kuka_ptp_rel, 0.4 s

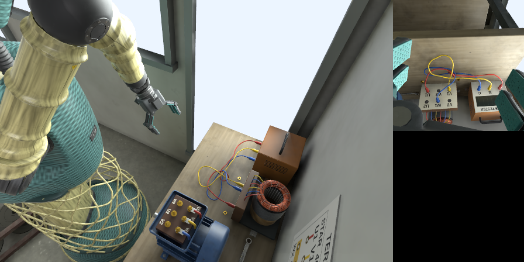R joints 145 -2 60 134 97 56 -15, 457 102 981, 45 -15 -88, 64 74 20, 112. Torso joints 592. Camera 582 -552 1709, 0 64 -76, 100 2 2

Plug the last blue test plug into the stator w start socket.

END
